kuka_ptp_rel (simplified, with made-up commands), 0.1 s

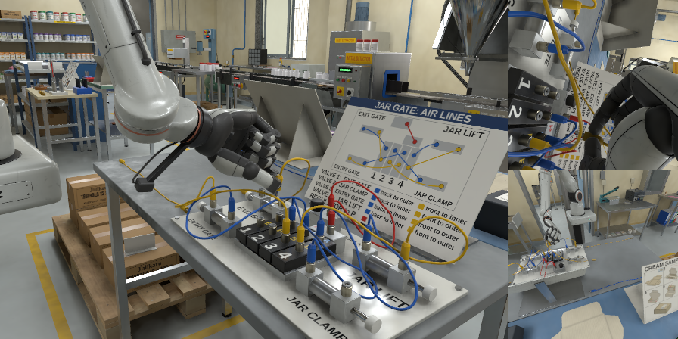R joints 58 25 134 -52 -64 -28, 497 -354 149, 63 -56 -54, 67 74 1, 0, tips 24 52 155, 26 79 157, 9 64 89, -14 61 80, -31 59 72. Torso joints 582. Base. Camera -2 -849 390, 63 72 -29, 76 -65 2

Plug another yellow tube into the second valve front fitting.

PTP_REL {A1 -0.21, A2 1.64, A3 -0.86, A4 -0.59, A5 -0.03, A6 -0.13}
SET_thumb({thumb_x 1.6, thumb_y -2.1, thumb_z 1.2})
SET_index({index_x -0.1, index_y 2.0, index_z 2.3})
